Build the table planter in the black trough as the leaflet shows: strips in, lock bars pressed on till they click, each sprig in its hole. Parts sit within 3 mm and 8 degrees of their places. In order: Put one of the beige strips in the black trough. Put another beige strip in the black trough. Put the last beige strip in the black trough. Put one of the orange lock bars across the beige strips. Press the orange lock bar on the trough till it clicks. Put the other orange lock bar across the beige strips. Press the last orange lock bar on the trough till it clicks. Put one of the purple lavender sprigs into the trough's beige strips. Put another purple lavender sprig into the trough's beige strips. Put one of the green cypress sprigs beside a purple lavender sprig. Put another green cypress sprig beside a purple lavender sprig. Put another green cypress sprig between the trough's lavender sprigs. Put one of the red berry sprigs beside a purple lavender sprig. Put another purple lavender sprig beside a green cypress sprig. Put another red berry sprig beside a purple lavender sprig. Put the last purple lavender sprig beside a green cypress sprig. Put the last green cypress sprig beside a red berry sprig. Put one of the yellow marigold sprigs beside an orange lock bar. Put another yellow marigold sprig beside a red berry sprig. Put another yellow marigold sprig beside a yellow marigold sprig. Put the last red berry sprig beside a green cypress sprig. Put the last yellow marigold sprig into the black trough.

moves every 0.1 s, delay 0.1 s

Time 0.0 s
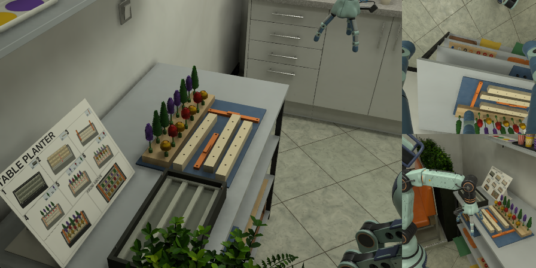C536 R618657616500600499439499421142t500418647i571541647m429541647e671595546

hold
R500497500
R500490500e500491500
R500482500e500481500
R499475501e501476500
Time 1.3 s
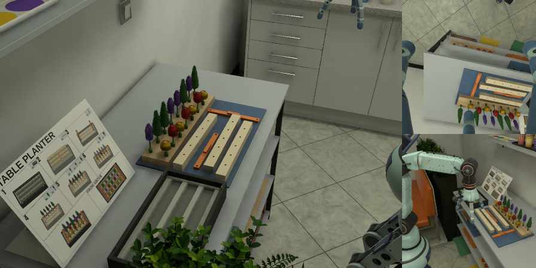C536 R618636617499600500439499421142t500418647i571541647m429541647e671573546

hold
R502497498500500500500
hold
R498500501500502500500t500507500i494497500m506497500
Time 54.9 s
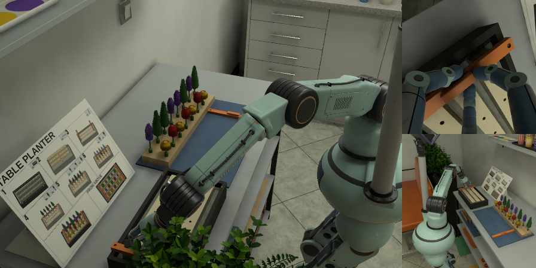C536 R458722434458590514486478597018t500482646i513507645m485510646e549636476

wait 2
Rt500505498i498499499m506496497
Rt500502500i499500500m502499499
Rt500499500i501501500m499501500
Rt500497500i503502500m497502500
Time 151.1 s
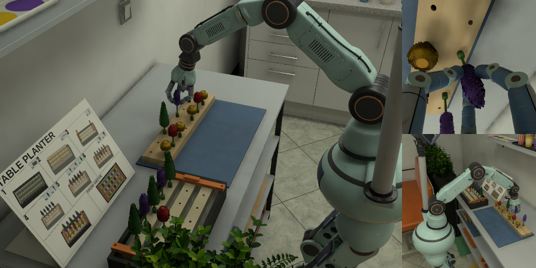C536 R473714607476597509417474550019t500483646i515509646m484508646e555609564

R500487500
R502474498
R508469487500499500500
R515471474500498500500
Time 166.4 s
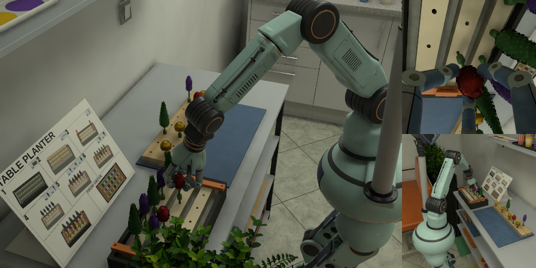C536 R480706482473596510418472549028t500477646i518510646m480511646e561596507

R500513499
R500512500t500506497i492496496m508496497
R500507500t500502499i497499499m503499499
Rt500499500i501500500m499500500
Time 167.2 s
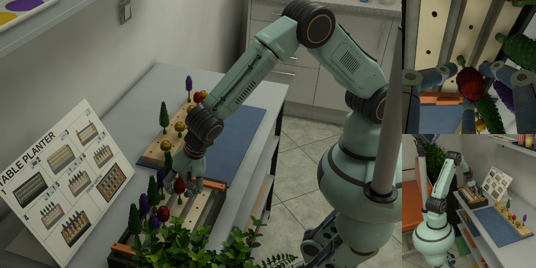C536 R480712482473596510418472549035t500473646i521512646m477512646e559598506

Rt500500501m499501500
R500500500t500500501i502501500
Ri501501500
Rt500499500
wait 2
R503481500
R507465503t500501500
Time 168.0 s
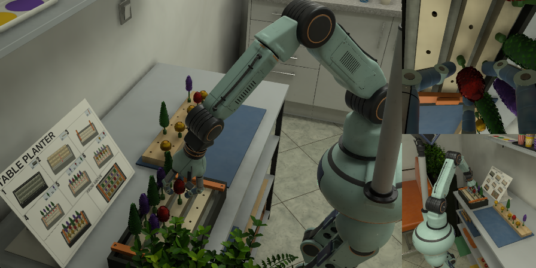C536 R480711482473596510418472549039t500472647i524514646m476513646e559598506

R511466519t500504499i496497499m504498499
R512479537t500503500i498499500m502499500
R511487548t500503499i496498499m504498499
R511492552500500499500t500499501i501501501m499501501
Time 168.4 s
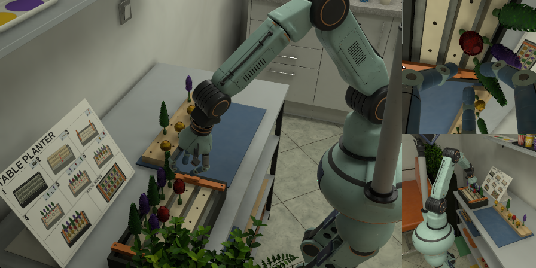C536 R484699490472596510418471549034t500475646i522512646m478512646e568590513

R511494553t500503499i496498499m503498499
R511495554501500499500t500499500i501500500m499501500
R510495554m500500501
R509495553t500499501i502501501
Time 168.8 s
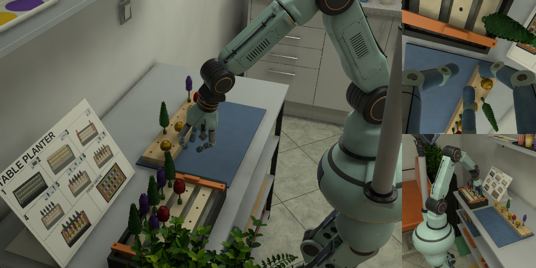C536 R488696513473596509417472549031t500476646i520512646m480512646e574584523

R508496553
R507497554500500499500
R505498555
R503498555
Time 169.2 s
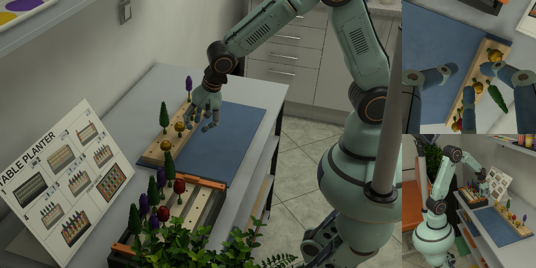C536 R492694539474596509417473549034t500475647i522513647m479512647e579581532

R501499554
R500500554
R499500555501500499500
R499501554
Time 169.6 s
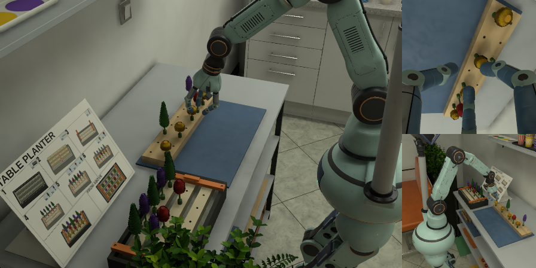C536 R493694563474596509417473549034t500475647i522513647m479512647e579582539

R497502554
R495503554
R494504554
R493504555
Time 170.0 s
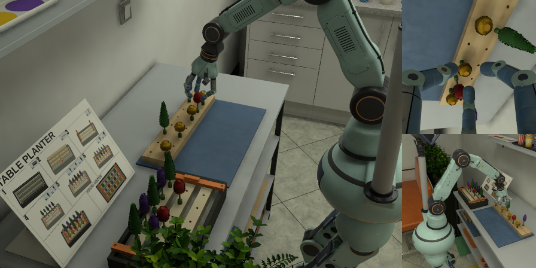C536 R491695587475596509417474549034t500475647i522513647m479512647e575586549

R492504554501501499500
R492505554
R492505553
R492504554500500500500
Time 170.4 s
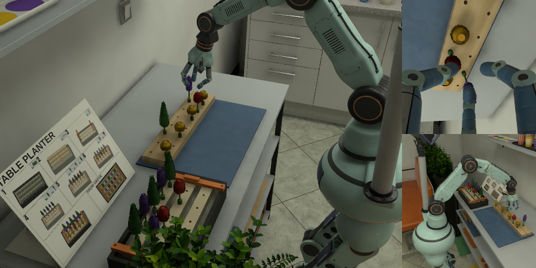C536 R488697611476597509417475549034t500475647i522513647m479512647e569594560

R492504554
R492505550
R495503531
hold
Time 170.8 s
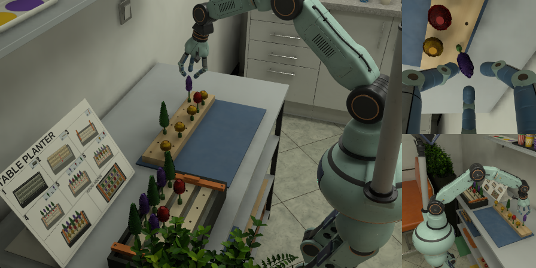C536 R485698631476597508417475549034t500475647i522513647m479512647e563607574

hold
hold
R498514500
R497526501
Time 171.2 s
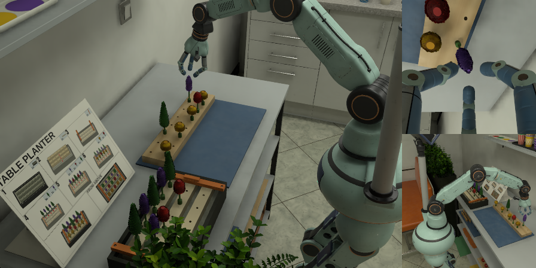C536 R484699634476597509417475549034t500475647i522513647m479512647e563608575

R498527501501500500500
R499520500501500501500
R499519499
R499517500
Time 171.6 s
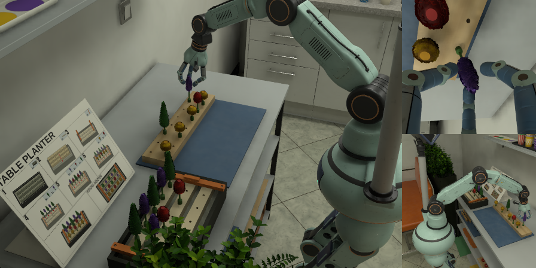C536 R484709634476597509417474549034t500475647i522513647m479512647e560612577

R500510500
R500504500
R500500500
Rt500505500i495497500m505497500
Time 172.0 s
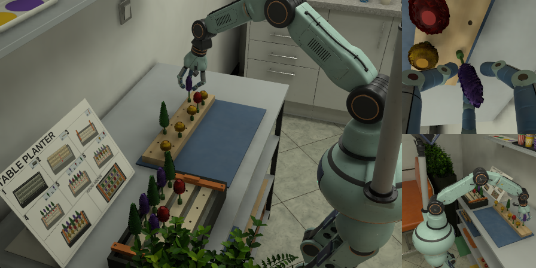C536 R484714634475596510417474549034t500475647i522513647m479512647e559614577

hold
Rt500505500i495497500m505497500
Rt500505500i495497500m506497500
Rt500505500i495497500m505497500
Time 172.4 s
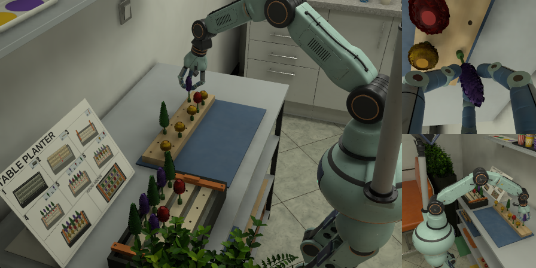C536 R484714634475596510417474549023t500480647i517510647m483509647e559614577

Rt500501499i499499499m502499499
Rt500504498i494497497m506497497
Rt500507496i490495494m510494494
Rt500509496i488494494m512493493
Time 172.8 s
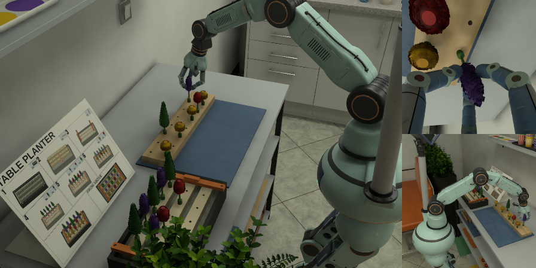C536 R484714634475596510417474549020t500482647i516509647m485509647e559614577

hold
hold
R500486500
R500473498
R501468485
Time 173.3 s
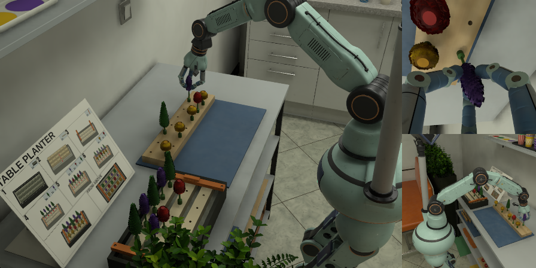C536 R483711634475596510417474549019t500482646i516509646m486508647e560613577

R501469471
R501471459500500499500
R501474453
R500475450
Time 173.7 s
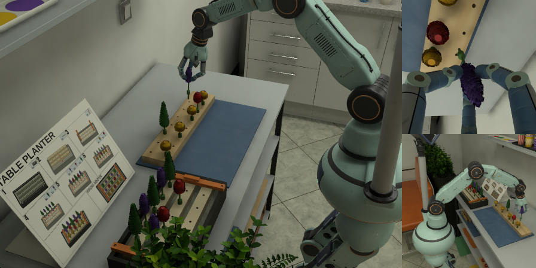C536 R484698623475596510417474549019t500482646i516509646m486508646e564603569

R500475450
R501475450499500499500
R501476450
R500480448
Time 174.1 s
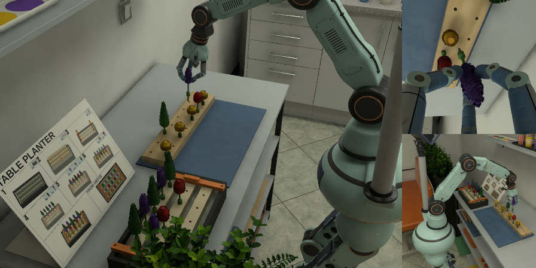C536 R484687601476597510417474549019t500482646i516509646m486508646e570592556

R500484447499500499500
R501489447
R501493445
R500497445
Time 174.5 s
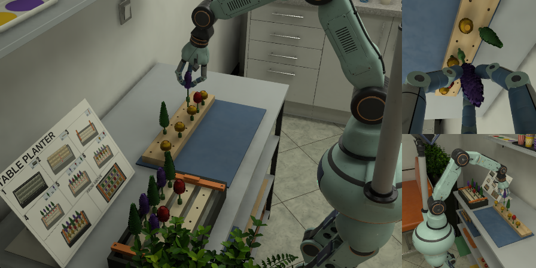C536 R484680581477597510417475549019t500482646i516509646m486508646e575585545

R500500445
R500502445499500499500
R500503445
R501505446
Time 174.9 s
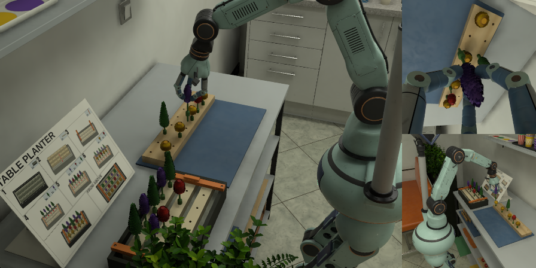C536 R484679553477597510417476550019t500482646i516508646m486508646e578582537

R500507445
R500509445499499499500
R500510446
R500511447m510493495
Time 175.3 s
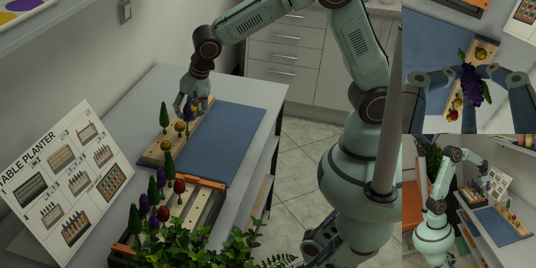C536 R485682529478597509416477549019t500482646i516508646m486508646e577582529

R500511446
R500511446
R500513448499500499500
R500520463
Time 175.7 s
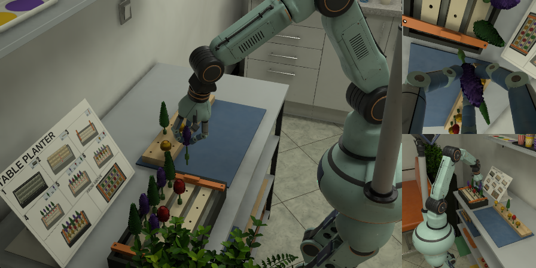C536 R485686509479597509416477549019t500482646i515508646m485508647e573585521

R500525480499500500500
R500517493
R500506499
hold
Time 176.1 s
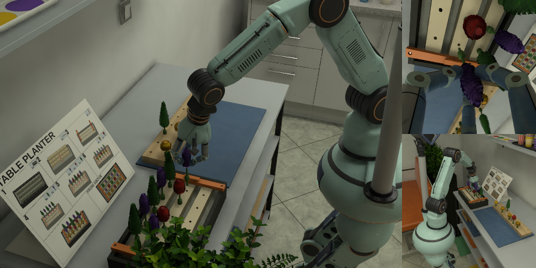C536 R485695495480597509416478549019t500482646i515509646m485508647e568589515

hold
R500503499499500500500
R500507498
R499508499
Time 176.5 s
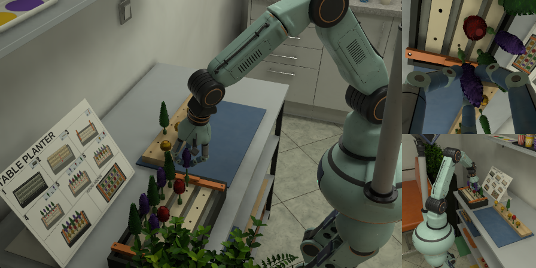C536 R485696494479598508416478550019t500482646i515509646m485508647e568589515

R499507501
R500506503
R500505503
R499504501
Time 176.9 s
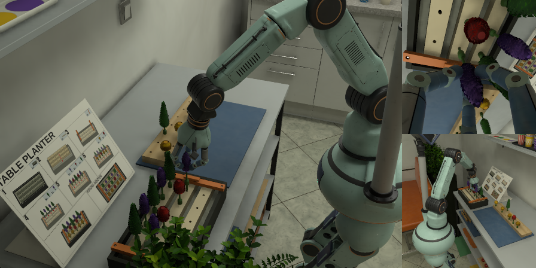C536 R485699494480598508416478550019t500482646i515509646m485508647e566590515

R499504500
R500503500
hold
hold
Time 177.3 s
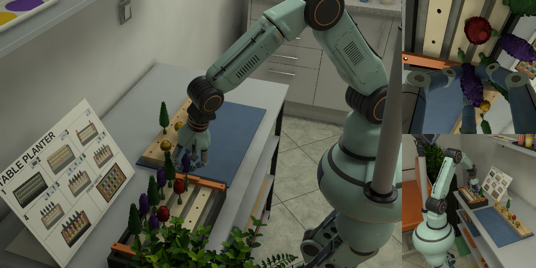C536 R484701495479598508416478550019t500482646i515509646m485508647e566591515

hold
R500505500
R500511500
R500513500
R500512500t500507497i492496496m508495496
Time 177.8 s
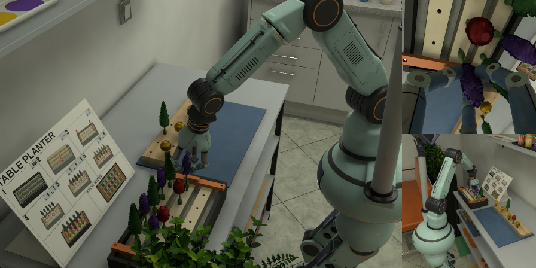C536 R485702495479598508416478550019t500482646i515509646m485508647e565591515

R500507500t500502499i497498499m503498499
Rt500499500i501501500m499501500
Rt500497500i503502500m497501500
Rt500495500i504503500m496502500
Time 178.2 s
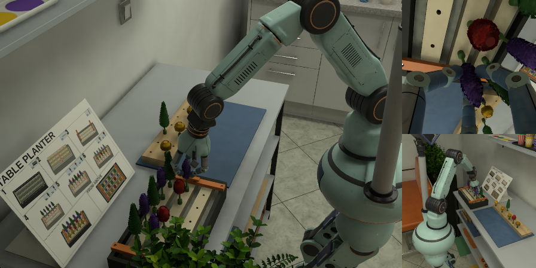C536 R485706495479598508416478550020t500481646i516509646m484509647e563593514

hold
Rm496502500
Rm498502500
Ri501500500
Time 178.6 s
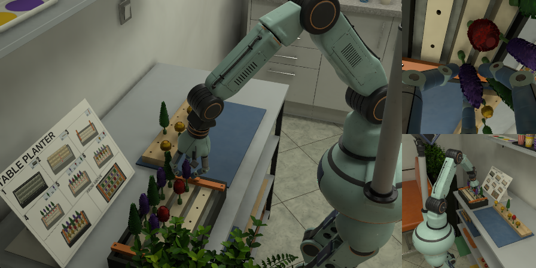C536 R485707495479598508416478550029t500477646i520512646m481510647e563593514

hold
hold
R500481500
R502464503t500494500i505503500m495503500
R509462517500503501500t500493500i506504500m494504500
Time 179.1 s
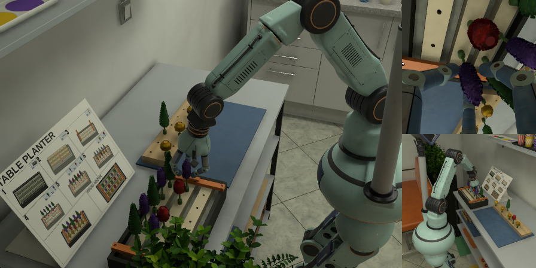C536 R484704495479598508416478550031t500476646i521512647m479512647e565592515

R514471533501506501500
R511481544501508501500t500497500i503502500
R505489550502509501500
R495495552502510501500
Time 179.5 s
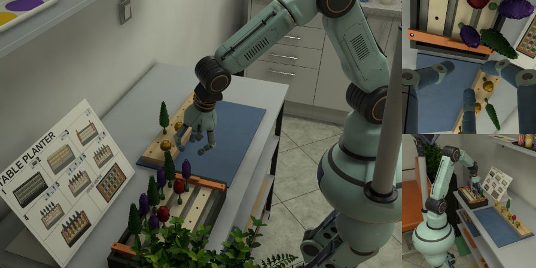C536 R489690507478597510420476556044t500470646i526515647m474515647e575584521

R488498552502509501500
R484500552502509501500
R484501551502509501500
R482503550502509502500
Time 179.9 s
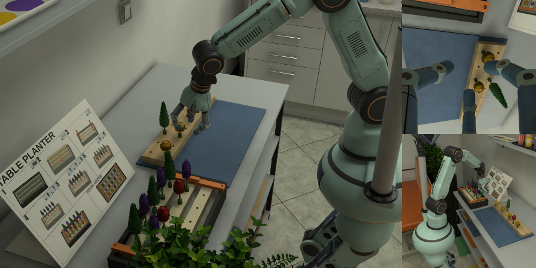C536 R486689528478597514428474564045t500469646i527515647m474516647e574584528

R481507549502509502500
R479510549502509502500
R477513547502508503500
R475516545502508503500
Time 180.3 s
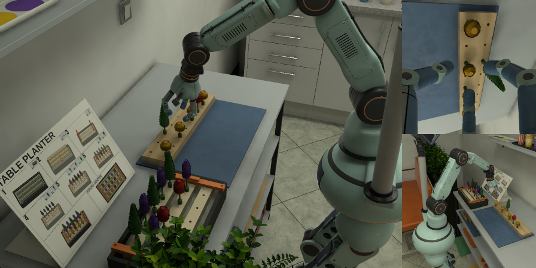C536 R476692552479596519439471574046t500469646i527515647m474516647e566589535

R474518545503509503500
R474519544503509503500
R475518540502508503500
R485511525
